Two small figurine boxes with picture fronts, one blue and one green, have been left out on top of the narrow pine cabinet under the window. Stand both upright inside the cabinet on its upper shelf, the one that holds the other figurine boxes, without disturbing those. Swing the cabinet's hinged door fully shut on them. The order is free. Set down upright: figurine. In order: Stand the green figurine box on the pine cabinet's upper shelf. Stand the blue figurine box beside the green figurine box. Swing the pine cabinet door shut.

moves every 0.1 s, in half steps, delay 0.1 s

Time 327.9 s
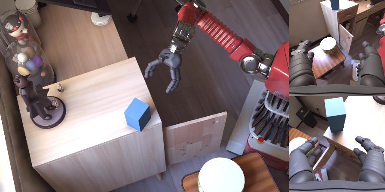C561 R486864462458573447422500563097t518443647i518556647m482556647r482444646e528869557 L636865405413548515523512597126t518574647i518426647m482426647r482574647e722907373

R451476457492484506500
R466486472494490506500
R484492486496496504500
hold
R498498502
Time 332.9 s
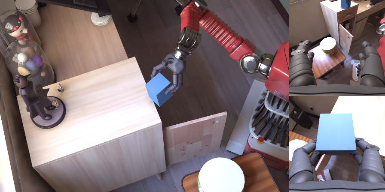C561 R495876470451577459436501577063t518460646i518539646m482538646r482460646e532873566 L636865405413548515524512597126t518574647i518426647m482426647r482574647e722907373

R525578554506514494500
R509590544504510494500e521548546
R498600536504506494500e533536548
R494600532504504496500e539526544
R492602530504504496500
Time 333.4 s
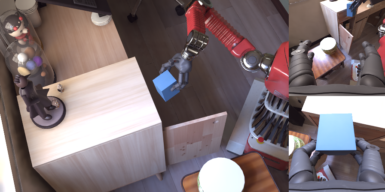C561 R499896481451580466444500583063t518460646i518539646m482538646r482460646e537883576 L636865405413548515523512597126t518574647i518426647m482426647r482574647e722907373

R490604530502504496500
R492602530502504496500
R492604530
R490602528502504498500
R490602526e518510514
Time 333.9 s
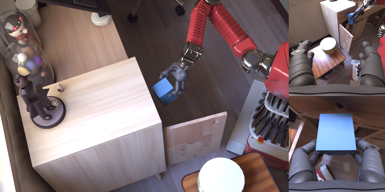C561 R496925489452582469446500584063t518460646i518539646m482538646r482460646e548887585 L636865405413548515523512597126t518574647i518426647m482426647r482574647e722907373

R488604522500502500500e510512510
R488606516498502504500e502514504
R486604510496502506500e492518498
R484602506496502508500e482526496
R484596504496502510500e478532494
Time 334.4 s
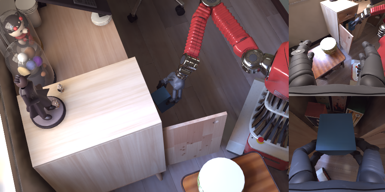C561 R492957494450581470449500586063t518460646i518539646m482538646r482460646e548892587 L636865405413548515523512597126t518574647i518426647m482426647r482574647e722907373

R486584500494500510500e478536492
R490562498494500508500
R494540498496500506500
R498520498
R498504500500500502500
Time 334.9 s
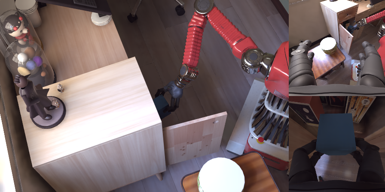C561 R489976493444576466449500586063t518460646i518539646m482538646r482460646e544899585 L636865405413548515523512597126t518574647i518426647m482426647r482574647e722907373

R500498502
hold
R498496500
R484498490498502502500
R468500480496504506500
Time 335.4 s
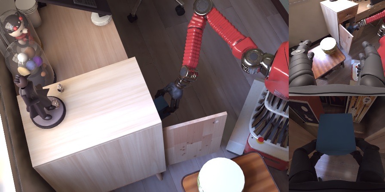C561 R488976493443575467449500586063t518460646i518539646m482538646r482460646e543900584 L636865405413548515523512597126t518574647i518426647m482426647r482574647e722907373

R456504471496504508500
R450502469496504510500
R454502471496502508500
R462500478
R466498482498502502500
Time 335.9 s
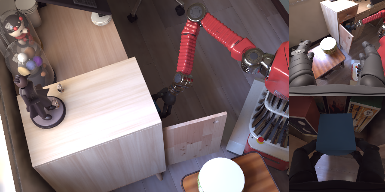C561 R476978485438570466451500587063t518460646i518539646m482538646r482460646e534904578 L636865405413548515523512597126t518574647i518426647m482426647r482574647e722907373

R466498482e480514482
R468498482500500502500e482514484
R468498484e480506480
R468498484
R468498486
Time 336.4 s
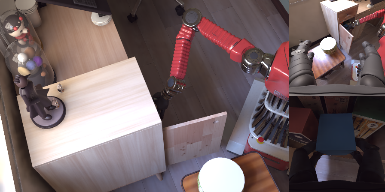C561 R467978480437570466452500588063t518460646i518539646m482538646r482460646e529906572 L636865405413548515523512597126t518574647i518426647m482426647r482574647e722907373

R472498484
R476500488
R484504492
R492508498t500513498i500482497m500481496r500520497
Rt500504500i500494500m500493500r500507500
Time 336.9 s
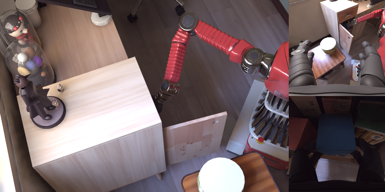C561 R461979477437570466452500588063t518460646i518539646m482538646r482460646e525906568 L636865405413548515523512597126t518574647i518426647m482426647r482574647e722907373

Rt500499500i500501500m500501500r500499500
hold
R500498500t500499500
Ri500500499m500499500r500499500
Rt500498500i500502500m500502500r500498500
Rt500495500i500505500m500506500r500495500
Ri500505500m500507500r500496500
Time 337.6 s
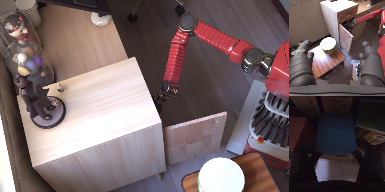C561 R461980477437570466452500588070t518456647i518542646m482542647r482456646e525906568 L636865405413548515523512597126t518574647i518426647m482426647r482574647e722907373

Rt500498500i500503500m500504500r500498500
Rm500501500
Rt500501500r500501500
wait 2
R520494512500500498500
R542492525502500496500
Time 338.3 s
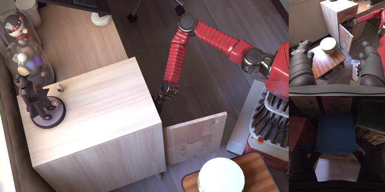C561 R461980477437570466452500588076t518454647i518546646m482547647r482454646e525906567 L636865405413548515523512597126t518574647i518426647m482426647r482574647e722907373

R564490535502500496500
R576490541502500494500e543492545
R578484541504500492500e547490547
R572476533504498492500t500501500i500498500m500498500r500502500
R562458519504496494500t500505500i500494500m500495500r500506500
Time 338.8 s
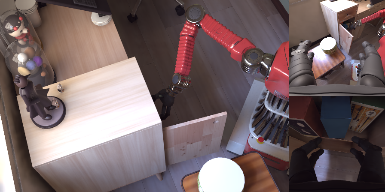C561 R481977487441574468452500588076t518454647i518546646m482546647r482454646e537903580 L636865405413548515523512597126t518574647i518426647m482426647r482574647e722907373

R552440505504494494500t500508500i500491500m500492500r500509500
R538426490504492494500t500511500i500489500m500490500r500511500
R526418480504490496500t500511500i500488500m500488500r500511500e508486504
R522406472502490496500t500511500i500490500m500488500r500510500e500492498
R522398468502490496500t500504499i500493499m500493499r500507499e492494494
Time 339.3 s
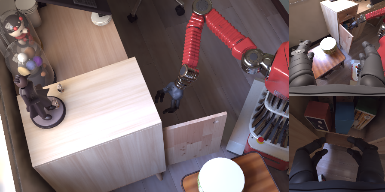C561 R490960485446577467446499584050t518467647i518533646m482534647r482466646e541898583 L636865405413548515523512597126t518574647i518426647m482426647r482574647e722907373

R522392464502488496500t500501500i500500501m500499500r500501500e482496484
R522396464504488496500t500502500i500499500m500499500r500502500e472500478
R527402458504488496500t500505499i500493499m500493499r500507499e458504465
R533406448502488496500t500512497i500483496m500482496r500517496e445508447
R539424434502490496500t500501500i500499500m500499500r500501500e429512427
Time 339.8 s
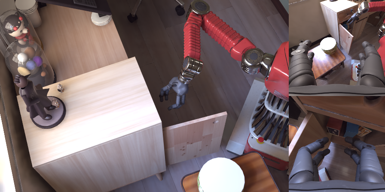C561 R498931473454581463436499577031t518475645i518523645m482523645r482477645e532898575 L636865405413548515523512597126t518574647i518426647m482426647r482574647e722907373

R543440423502492496500t500497501i500505501r500495501
R549462413504494496500t500494502i500509502m500509502
R551478407502494496500r500495501
R553490405502496496500
R553496405502496498500
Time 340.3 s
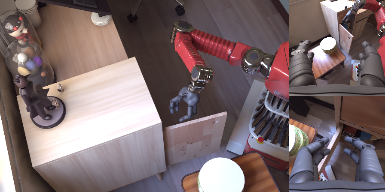C561 R511922449460584463432500573039t518472647i518528646m482528646r482472646e511904543 L636865405413548515523512597126t518574647i518426647m482426647r482574647e722907373

R549498409502496498500
R547500417e480516374
R541510430502500496500
R535522438504502494500
R523544456506504492500
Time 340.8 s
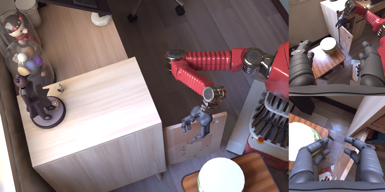C561 R522924429463586464431500572040t518472647i518528646m482528646r482472646e506908516 L636865405413548515523512597126t518574647i518426647m482426647r482574647e722907373

R514558476508508490500
R508570490510512488500
R502572496510512488500
R500558500508510490500
R500540502506508492500
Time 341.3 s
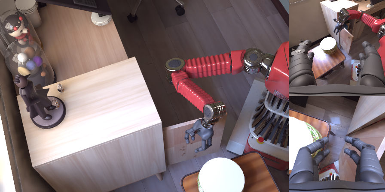C561 R525941425469592475437500578040t518472647i518528646m482528646r482472646e506915507 L636865405413548515523512597126t518574647i518426647m482426647r482574647e722907373

R500520500
hold
hold
hold
R498496514
R496496528
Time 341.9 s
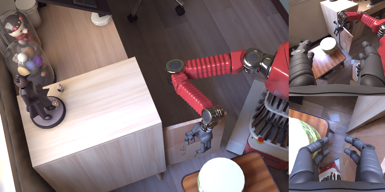C561 R525946425470593478439500580040t518472647i518528646m482528646r482472646e506917507 L636865405413548515523512597126t518574647i518426647m482426647r482574647e722907373

R496496534
R498496538500502500500
R499498548500506500500
R501498560500508500500
R497498568500508500500
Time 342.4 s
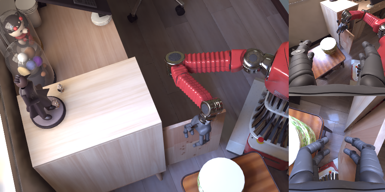C561 R524946435469593478442500581040t518472647i518528646m482527646r482472646e506915516 L636865405413548515523512597126t518574647i518426647m482426647r482574647e722907373

R491496570500508500500
R485496568500508500500
R479496566498510500500
R473496562498510502500
R467498562498510504500
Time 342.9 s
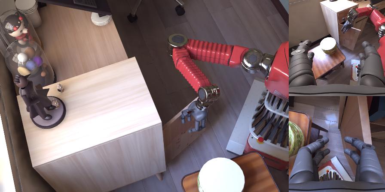C561 R519945454467592480449500586039t518472647i518527646m482528646r482472646e511907541 L636865405413548515523512597126t518574647i518426647m482426647r482574647e722907373

R461498558498510504500
R457498551498510506500
R449498547496510508500e537474564
R447498541496508508500e535480556
R442496533494508510500e531482544
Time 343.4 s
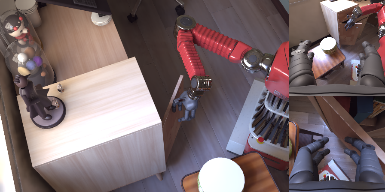C561 R507945467460589481457500590039t518472647i518528646m482528646r482472646e520899560 L636865405413548515523512597126t518574647i518426647m482426647r482574647e722907373

R442498527494508512500e528482536
R446496521494508514500e520488524
R454498515496508514500
R462498510496506512500
R470498506496504510500
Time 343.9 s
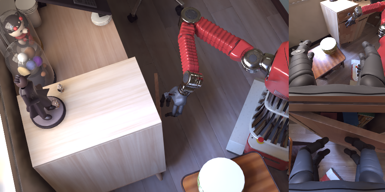C561 R494945472450584480463500593040t518472647i518528646m482528646r482472646e524896566 L636865405413548515523512597126t518574647i518426647m482426647r482574647e722907373

R472496502496504510500
R472498502496504512500
R470498500496504512500
R472498500496504512500
R476498498496502508500
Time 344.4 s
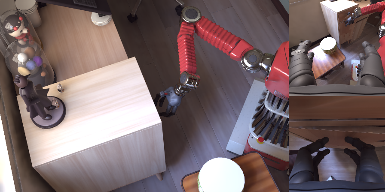C561 R485945472440577479466500594039t518472647i518528646m482528646r482472646e525895566 L636865405413548515523512597126t518574647i518426647m482426647r482574647e722907373

R484498498498502506500
R492496500
hold
hold
R516496506500500500500t500496500i500504501m500504500r500496500
R538492514500500496500t500497500i500503501m500502500r500498500
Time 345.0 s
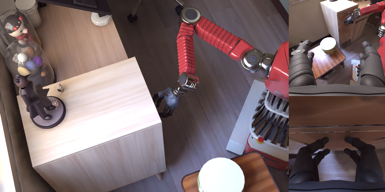C561 R483945472438576479467500594040t518472647i518528646m482528646r482472646e525895566 L636865405413548515523512597126t518574647i518426647m482426647r482574647e722907373

R564482523504500488500t500494500i500506500m500505500r500495500
R578472529506500480500t500493500i500507500m500507500r500493500e516500516
R582470529508500476500t500491500i500509500m500510500r500490500
R574470527508500476500t500490500i500511500m500512500r500489500
R556476521508500480500t500489500i500511500m500512500r500488500
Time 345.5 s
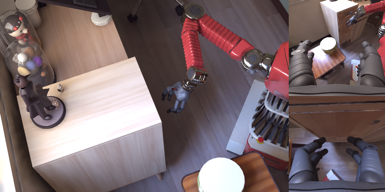C561 R499941477448583482467500594057t518463647i518536647m482536646r482464646e528895570 L636865405413548515523512597126t518574647i518426647m482426647r482574647e722907373

R540482514506500484500t500489500i500512500m500512500r500488500
R522490508t500489500i500512500m500512500r500488500
R508494502t500489500i500512500m500512500r500488500
Rt500489500i500512500m500512500r500488500
Rt500488500i500512500m500511500r500488500
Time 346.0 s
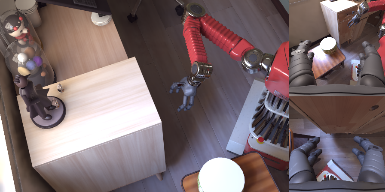C561 R508938481457589485467500594095t518444647i518555647m482555647r482445647e529894571 L636865405413548515523512597126t518574647i518426647m482426647r482574647e722907373

Rt500489500i500511500m500511500r500489500
Rt500491500i500511499m500511500r500489500
Rt500494501i500509500m500510500r500491500
Rt500494500i500506500r500494500
hold
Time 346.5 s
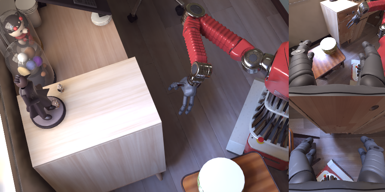C561 R508938481457589485467500594126t518429647i518573647m482573647r482427647e529894571 L636865405413548515523512597126t518574647i518426647m482426647r482574647e722907373

hold
hold
hold
hold
hold
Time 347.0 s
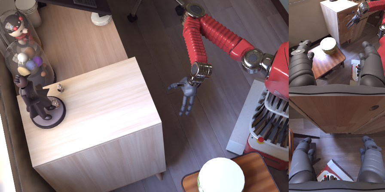C561 R508938481457589485467500594126t518426647i518574647m482574647r482426647e529894571 L636865405413548515523512597126t518574647i518426647m482426647r482574647e722907373

hold
hold
hold
hold
hold
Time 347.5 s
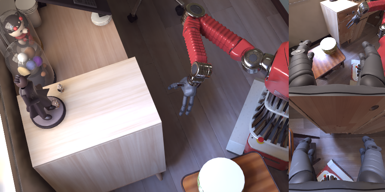C561 R508938481457589485467500594126t518426647i518574647m482574647r482426647e529894571 L636865405413548515523512597126t518574647i518426647m482426647r482574647e722907373

done
